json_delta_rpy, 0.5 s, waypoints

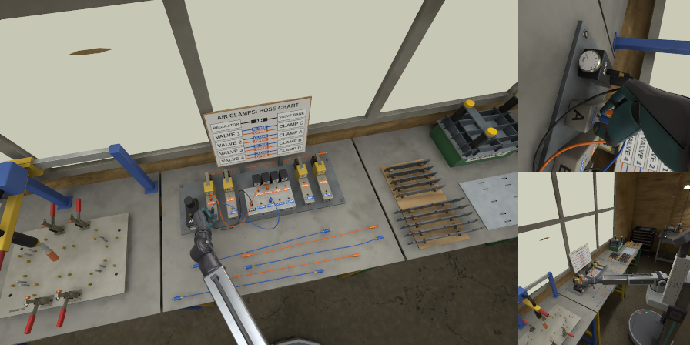R 904 263 70, 55 -58 -61, 71 70 -3, 4, tips 15 31 122, 16 65 122, 6 35 84, -9 32 77, -18 32 70. Base. Camera 493 103 1165, 47 -7 -88, -19 -98 -2

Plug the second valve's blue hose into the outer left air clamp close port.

{"arm": {"position": {"x": 3.2, "y": -1.8, "z": 1.8}, "rotation": {"roll": -0.1, "pitch": 0.0, "yaw": -0.1}, "grip": 0.09, "thumb": {"thumb_x": 0.0, "thumb_y": -2.4, "thumb_z": 0.0}, "index": {"index_x": -1.3, "index_y": 3.1, "index_z": 0.6}, "middle": {"middle_x": -0.1, "middle_y": 0.6, "middle_z": 2.0}, "ring": {"ring_x": -0.1, "ring_y": -0.3, "ring_z": 0.5}, "little": {"little_x": 0.1, "little_y": 0.8, "little_z": 1.6}}}
